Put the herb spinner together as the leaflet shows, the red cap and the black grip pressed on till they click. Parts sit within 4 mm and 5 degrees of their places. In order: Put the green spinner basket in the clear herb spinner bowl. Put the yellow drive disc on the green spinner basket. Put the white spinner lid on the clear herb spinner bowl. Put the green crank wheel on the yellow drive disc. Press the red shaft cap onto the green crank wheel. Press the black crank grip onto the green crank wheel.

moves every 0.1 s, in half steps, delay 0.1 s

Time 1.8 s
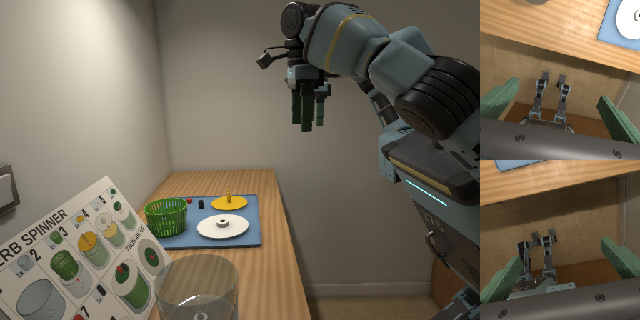C515 R560535502499600499502501600110e624501540 L533526419499600500501500600110e576507367

R501458498e505456497 L500458500e508458506
R501458498e507454498 L501456498e509458505
R502456501500500503500e508454496 L503456500499500502500e509456505
R502456501e508452496 L502456501e509456507
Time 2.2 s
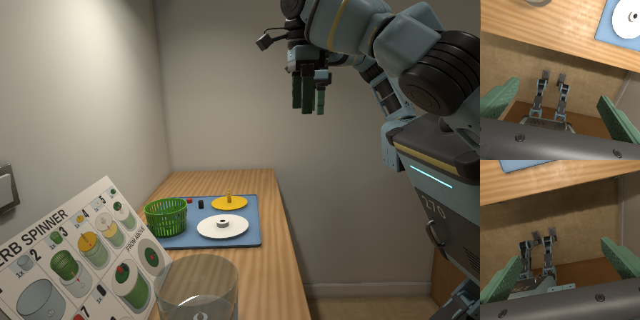C515 R560525502498600499501501600110e625491539 L533515419499600500501500600110e578498368

R503454500e508450493 L502452501e513454510
R500456500e508450493 L500454500e514456508
R500456500e508450493 L501456498e514456508
R501458498e508450493 L500458500e515456510
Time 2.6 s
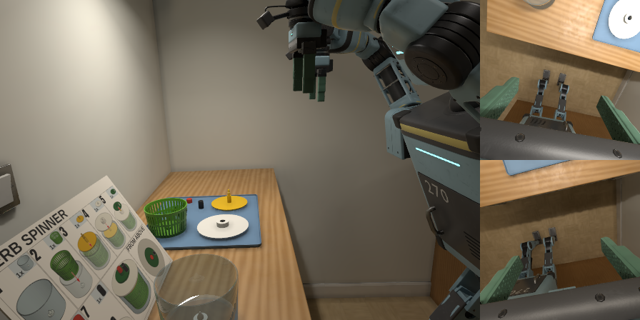C515 R561516502498600499502501600110e627480538 L533506419499600499501501600110e580488371

R501458498e509448492 L500458500e517456514
R500458500e510448490 L500458500e521458519
R499462502e509450489 L499462502e526458526
R497470500e507452488 L496470502e529462534
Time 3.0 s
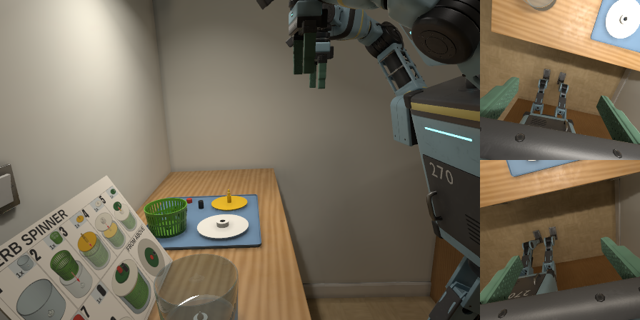C515 R561506502497600500502501600110e629469536 L533496419499600499501501600110e585479375

R496480499498500499500e504460488 L494480501e529474538
R493490499500500497500e497476490 L493492499500500497500e520488539
R492502501500500497500 L490504500e509504533
L492506501e500506516
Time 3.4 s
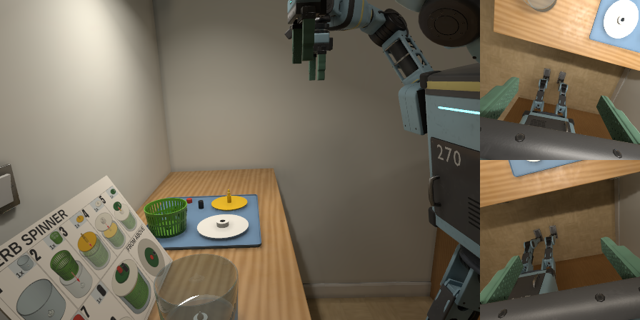C515 R559504502500600499502501600110e628463533 L532495419501600500501500600110e589477384

R500496500
hold
hold
R501496498500500500500
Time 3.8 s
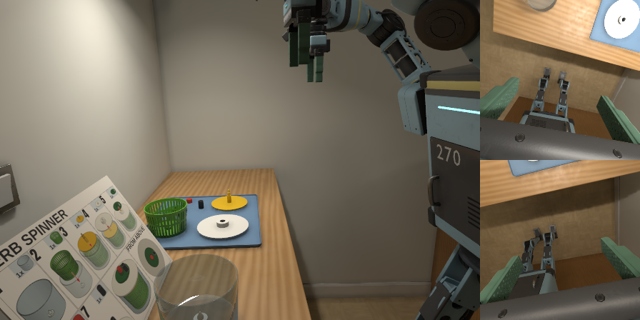C515 R559504502499600499502501600110e628463534 L532495419501600499501501600110e589476384

B501499503
B503496512
B505492523
B508487534
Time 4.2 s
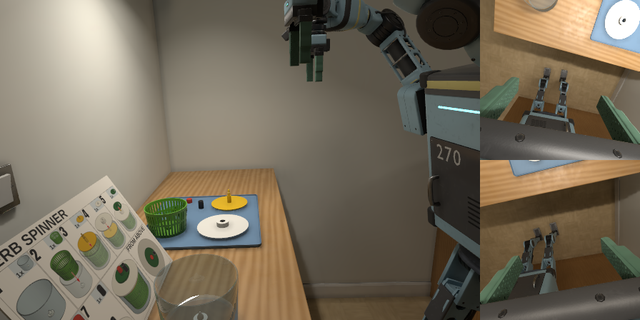C515 R557503500500600499499501600110e623463534 L531494417501600499499501600110e590476383

B511484543
B513481552
B515479560
B517476567
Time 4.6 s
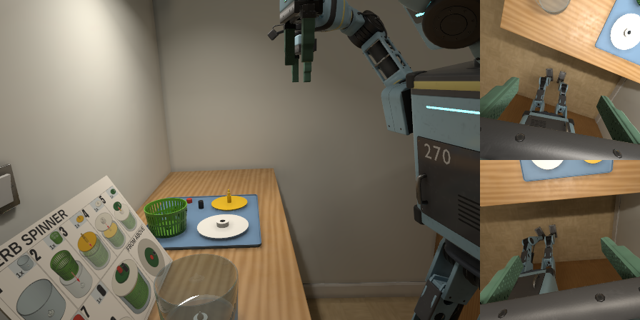C515 R542504493500600499485501599110e601463536 L528494407501600499485501599110e591476382

B518474572
B519473575
B520473578
B520473579
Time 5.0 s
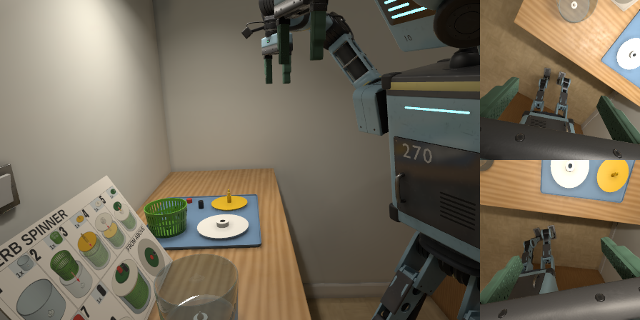C515 R522503479500600499464501593110e569463533 L527494392501600500463501593110e594476380

B520473578
B519473576
B518474572
B517476567
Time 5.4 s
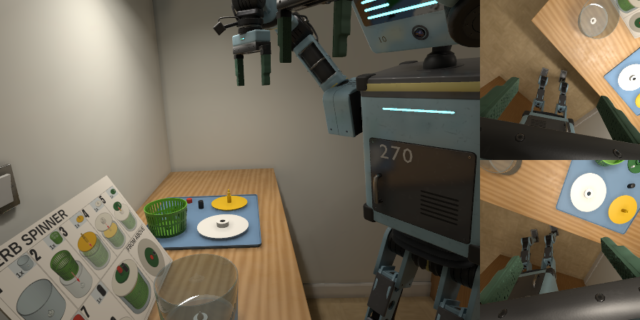C515 R502503455500600499441501581110e537463522 L530494372501600500440500580110e597476379

B515479560
B513482553
B511484544
B508487534
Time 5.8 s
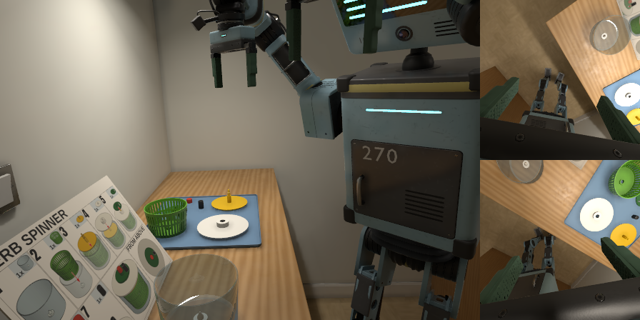C515 R493504438500600499428501570110e517463509 L534494361501600500428500570110e600476379

B505491524
B503496513
hold
hold
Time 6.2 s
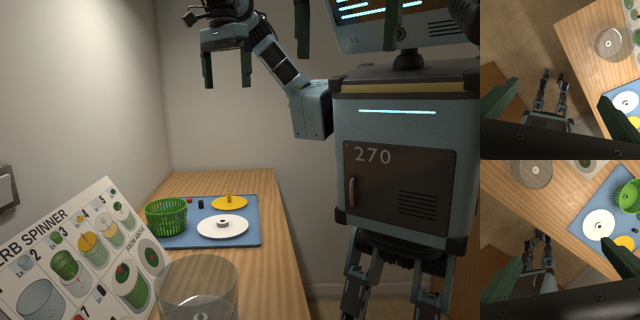C515 R491503433500600499425501566110e512463505 L536494358501600500425501566110e600476379

hold
hold
hold
R499500502
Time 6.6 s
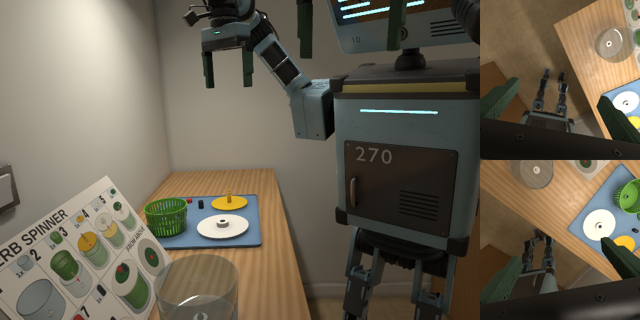C515 R492503433500600499425501566110e512463506 L536494358501600500425501566110e600476379

hold
hold
hold
hold
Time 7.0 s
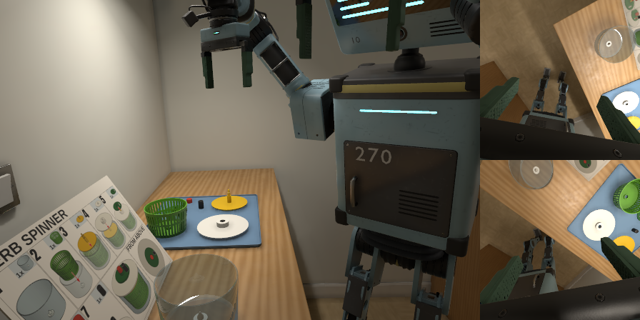C515 R492503433500600499425501566110e512463506 L536494358501600500425501566110e600476379

R499500502
R493498505499504502500
R480496515498510503500
R468494528496516505500
R452494541495524503500
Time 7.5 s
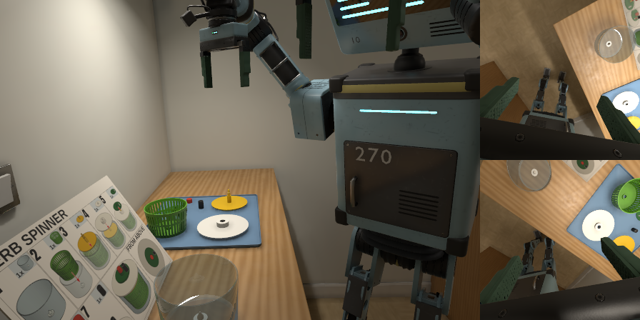C515 R489503435499600498429501570110e512464509 L536494358501600500425501566110e600476379

R440494552493532505500
R431496568492538507500
R424500580491542505500e501522562
R419508592489546504500e500528567
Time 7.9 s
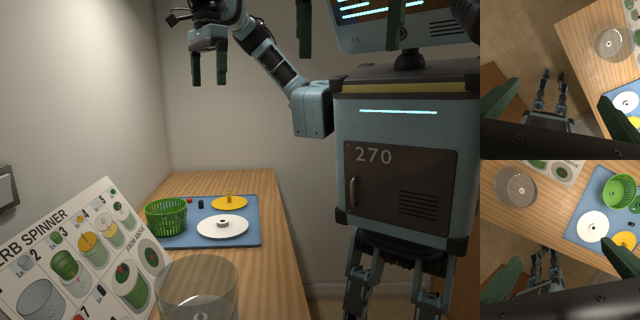C515 R475502448494600493448503586110e511468520 L536494358501600500425501566110e600476379

R416518602489552504500
R416530609490554503500
R420544613490556500500
R426558612491556498500
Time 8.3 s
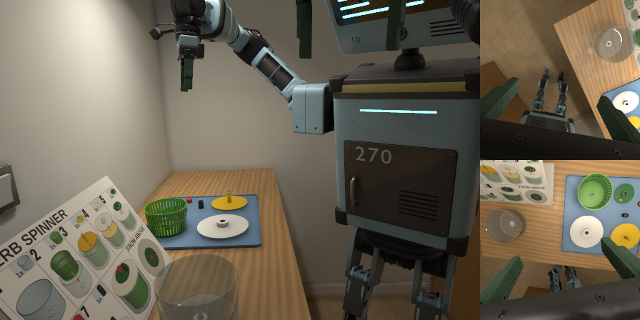C515 R458507471489599488485510598110e510478536 L536494358501600500425501566110e600476379

R431574609492556494500
R439590599493554492500
R446602584495550491500e484578543
R454610568497546488500e479584532
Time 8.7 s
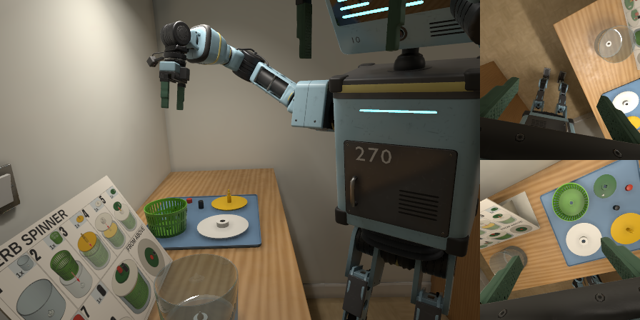C515 R442528495490599486530516594110e507494548 L536494358501600500425501566110e600476379

R462616551500544487500e478582521
R471620533502538488500e476582511
R478614515503532490500e475578503
R482608501505528491500e471574492
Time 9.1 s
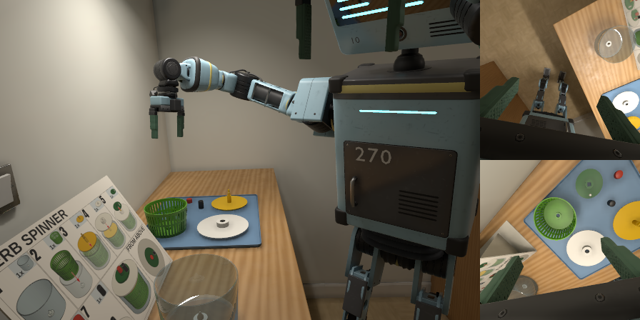C515 R436554503496599489557512581110e502512551 L536494358501600500425501566110e600476379

R484600488506524492500e471568485
R489592476508520493500e472556478
R491578470508516496500e476548476 Le498500499
R495570468508512496500
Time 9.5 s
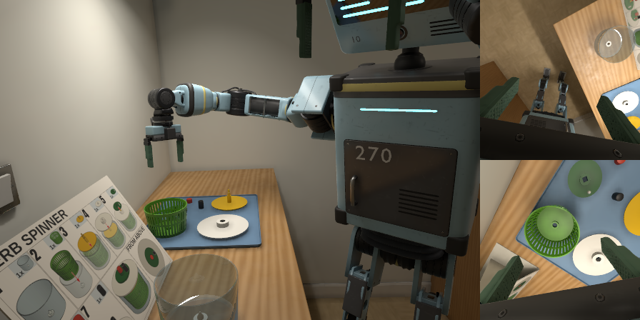C515 R433572499499600493569505573110e496526546 L536494358501600500425501566110e600476379

R495552468507508498500
R497542472506506499500
R497534475504506501500
R497526478504504501500e491508485
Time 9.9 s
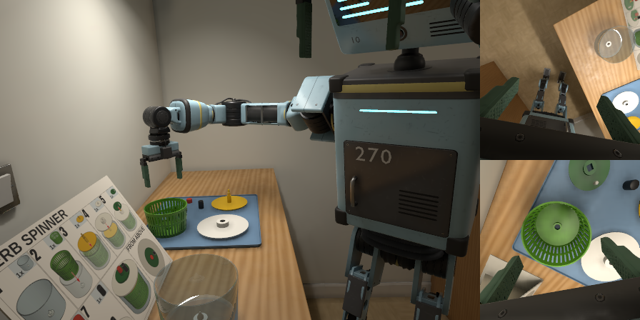C515 R432583492501600498573501568110e492533541 L536494358501600500425501566110e600476379

R500514484e493502489
R499506492
hold
hold
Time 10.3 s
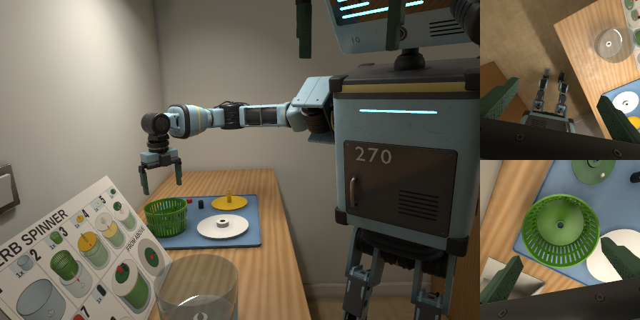C515 R432586490500600500574500567110e491533539 L536494358501600500425501566110e600476379

hold
R499518502502502501460
R500538503502502501460
R500558503500500500460
